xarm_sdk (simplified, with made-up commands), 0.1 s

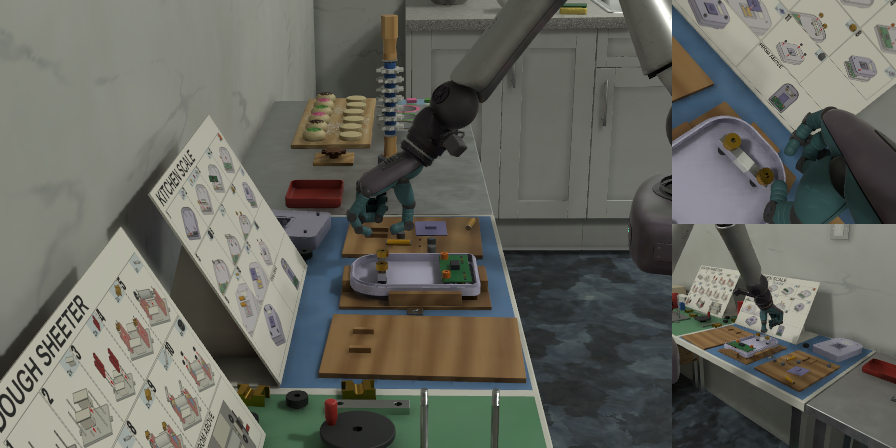R 533 144 78, 5 2 -100, 85 52 5, 16, tips 17 25 108, 17 70 110, 6 43 75, -10 40 66, -21 39 60. Base. Camera 60 1636 641, 33 -89 -33, -94 -34 -2
arm.set_servo_cartesian([533.1, 143.9, 77.7, 177.2, 0.5, 121.6])
arm.set_gripper_position(143)
arm.move_thumb(17.1, 25.4, 107.5)
arm.move_index(17.2, 69.6, 109.9)
arm.move_middle(6.4, 43.4, 75.4)
arm.move_ring(-9.5, 40.0, 65.6)
arm.move_little(-20.9, 39.0, 59.5)
base.move(0.0, 0.0, 0.0)

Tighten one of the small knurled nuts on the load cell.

arm.set_servo_cartesian([533.1, 143.9, 77.6, 177.2, 0.5, 121.6])
arm.set_gripper_position(502)
arm.move_thumb(16.7, 0.5, 124.1)
arm.move_index(19.6, 95.6, 125.5)
arm.move_middle(4.8, 71.9, 116.2)
arm.move_ring(-9.6, 40.1, 65.4)
arm.move_little(-21.2, 38.8, 59.4)
